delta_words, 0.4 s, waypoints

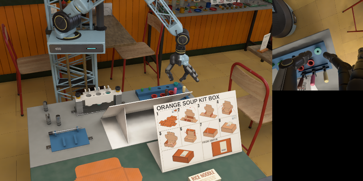R 285 906 1528, -1 100 1, 100 1 -6, 36, tips 0 -31 176, 30 125 157, 0 28 178, -30 125 157. Base. Camera 1786, 2 55 83, 100 -3 0

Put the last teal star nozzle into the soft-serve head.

R down 30 near 3 tipaway 0t500500500i500500500m500500500r500500500 B500500500
